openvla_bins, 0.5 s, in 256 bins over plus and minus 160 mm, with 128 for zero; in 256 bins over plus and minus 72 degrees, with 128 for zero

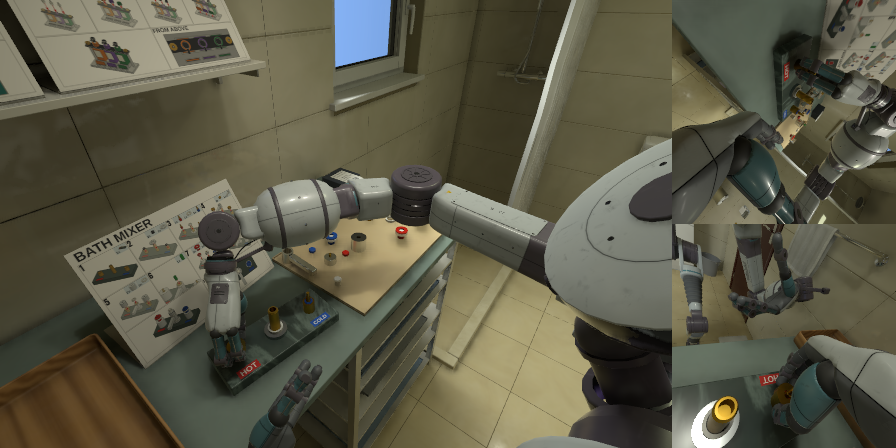R -214 263 749, 3 82 57, 0 57 -82, 30, tips 22 33 153, 34 81 154, 9 85 154. L -51 254 575, 50 -82 27, 3 -30 -95, 119, tips 21 14 152, 30 -130 154, 6 -130 154. Base. Camera 1504, -1 -83 -56

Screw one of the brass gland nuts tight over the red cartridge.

128 129 127 129 191 170 32 128 128 128 128 128 128 128 128 128 128 128 128 128 128 128 255 128 128 128 128 128 128 128 128 128 128 128 128
